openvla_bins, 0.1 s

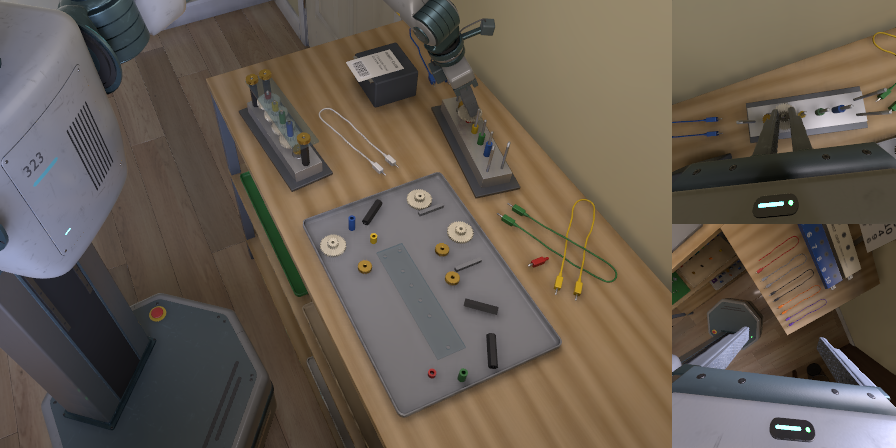R -300 306 480, 2 59 81, -26 78 -57, 128. L 292 -255 1332, 43 45 78, 24 78 -58, 18. Base. Camera 1789, -2 -59 -80

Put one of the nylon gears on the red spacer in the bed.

128 128 128 128 128 128 255 127 130 130 128 128 128 0 128 128 128
